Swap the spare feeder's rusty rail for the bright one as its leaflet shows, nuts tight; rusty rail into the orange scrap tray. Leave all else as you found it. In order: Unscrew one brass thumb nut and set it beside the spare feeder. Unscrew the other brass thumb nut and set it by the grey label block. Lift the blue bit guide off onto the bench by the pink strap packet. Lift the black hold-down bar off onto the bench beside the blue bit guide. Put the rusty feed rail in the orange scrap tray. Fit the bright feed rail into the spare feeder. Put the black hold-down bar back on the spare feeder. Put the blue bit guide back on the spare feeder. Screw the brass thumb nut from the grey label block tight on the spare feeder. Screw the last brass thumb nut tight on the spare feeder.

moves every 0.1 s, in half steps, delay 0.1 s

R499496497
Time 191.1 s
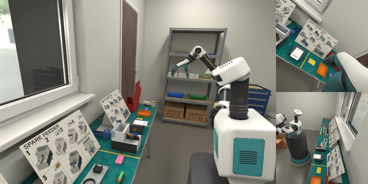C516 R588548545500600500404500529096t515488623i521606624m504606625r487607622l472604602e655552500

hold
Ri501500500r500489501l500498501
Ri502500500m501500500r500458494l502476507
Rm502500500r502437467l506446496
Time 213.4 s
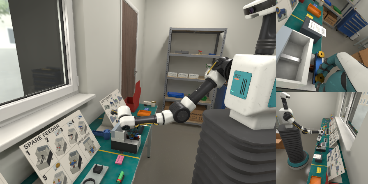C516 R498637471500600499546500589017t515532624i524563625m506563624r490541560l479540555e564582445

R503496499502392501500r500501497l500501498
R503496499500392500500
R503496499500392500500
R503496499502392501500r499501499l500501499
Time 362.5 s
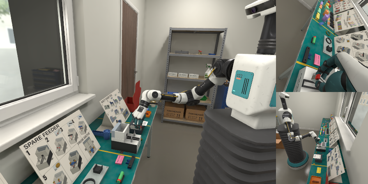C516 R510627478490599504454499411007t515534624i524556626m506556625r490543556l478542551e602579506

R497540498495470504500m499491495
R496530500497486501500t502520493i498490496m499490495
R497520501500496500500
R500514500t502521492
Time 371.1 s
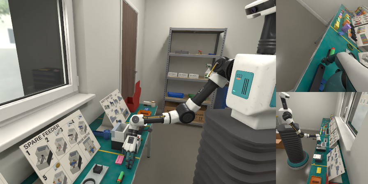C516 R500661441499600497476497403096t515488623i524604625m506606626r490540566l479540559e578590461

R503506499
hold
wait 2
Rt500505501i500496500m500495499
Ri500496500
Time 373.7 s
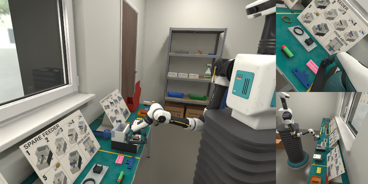C516 R506632448498600500400498504096t515491624i524602625m506602625r490542556l478541551e609602449

R490498559502598501500
R490498559503598499500
R490498559503596499500
R488498558503594499500
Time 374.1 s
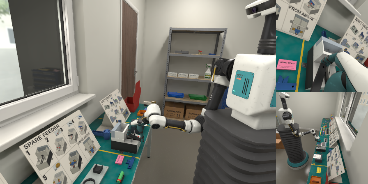C516 R504632459498600500421498562096t515491624i524602625m506602625r490542556l478541551e602600445

R489498557501590498500
R491496553501582498500
R494496545501572498500
R495494535501558498500
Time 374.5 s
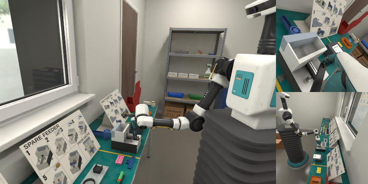C516 R502632473499600502484498599096t515491624i524602625m506602625r490542556l478541551e586595448

R498494527501544498500
R499498518503530499500
R500502512502520501500
R501504505500510500500
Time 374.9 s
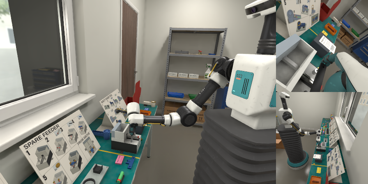C516 R500632480501600503519497598096t515491624i524602625m506602625r490542556l478541551e576590450

R502506501500504500500
R501504498
Ri499491502r500501500
hold
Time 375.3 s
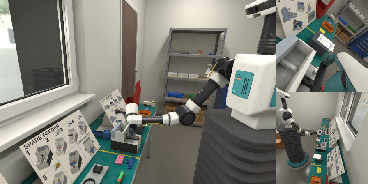C516 R500634481501600503524497597096t515491624i524602625m506602625r490542556l478541551e575589451

hold
R504498498
R505500499
R504502498
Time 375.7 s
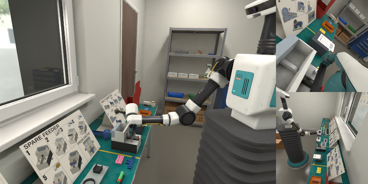C516 R500634481501600503524497597096t515491624i524602626m506601625r490543556l478541551e575589451

R504504498
R504504498
R503506499
R501512498
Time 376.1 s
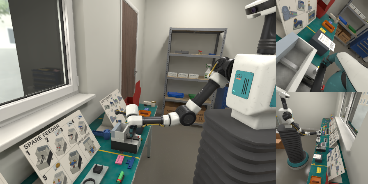C516 R501636480501600503524497597096t515491624i524602626m506601625r490543556l478541551e575589450

R501516498
R501514498
R503512499
R503508499
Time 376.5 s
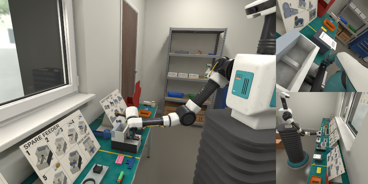C516 R501639480501600503524497597096t515491624i524602626m506601625r490543556l478541551e575589450

R503506499
R503504499
R501502498
hold
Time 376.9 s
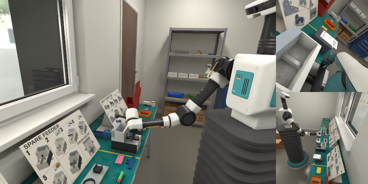C516 R501642481501600503524497597096t515491624i524602626m506601625r490543556l478541551e575589450

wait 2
Rt500508502i500496501m500496500
Rt500499500i500499500m500499500
R504498498500498500500t500498499i500502499m500502500
Rt500497499i500504499m500505500
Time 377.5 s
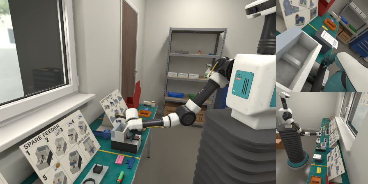C516 R501642480501600502524498597096t514488623i524602625m506602625r490543556l478541551e575589450

Rm500504500
R501492498
R503480499t501500500r500500503l500499504
R505466499500498500500r500498506l500499503
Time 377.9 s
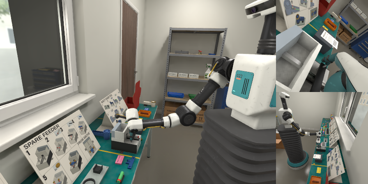C516 R501641480501600502523498597096t514486622i524606624m506606625r490543556l478541551e575589450

R522448495r500499503l501498506
R536438482500490500500t500501500r500497504
R537448462500460500500r500499505l501499504
R529468445500426500500l500500502
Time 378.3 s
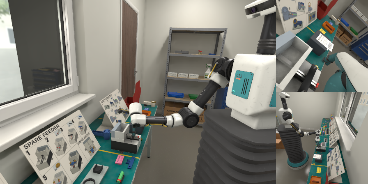C516 R505631478500600502516498599096t515488623i524606624m506606625r490540562l479539558e580592450

R515484437500408500500r500500502
R505492438500406500500r500500501
R500498439500406500500
R500500439502404501500
